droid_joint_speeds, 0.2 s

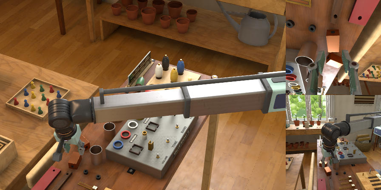R joints -35 90 228 254 -14 -95 -70, 833 488 65, 7 -25 -97, 97 26 0, 39. Torso joints 637. Base. Camera 132 1300 1204, 36 -67 -65, -89 -46 -1

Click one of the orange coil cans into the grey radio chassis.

[-0.21, -0.08, 0.046, 0.045, -0.87, -0.37, 0.09, 0.59, 0.000, 0.000, 0.000, 0.00]
